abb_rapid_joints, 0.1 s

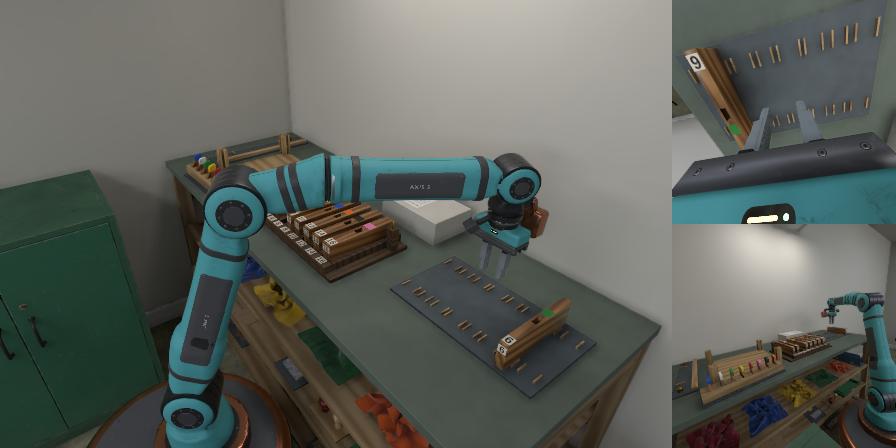R joints 29 13 78 1 89 -32, 706 -348 1012, 0 1 -100, -6 100 1, 34. Base. Camera -12 -847 1610, 45 73 -51, 85 -53 -1
MoveAbsJ [28.6,13.4,78.0,0.7,88.8,-32.0], vmax, fine, tool0;
g_MoveTo 33.9;
Set_base [0.0,0.0,0.0];

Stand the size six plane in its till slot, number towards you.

MoveAbsJ [32.4,18.1,72.3,0.4,89.7,-35.8], vmax, fine, tool0;
Set_base [-0.2,0.2,0.0];
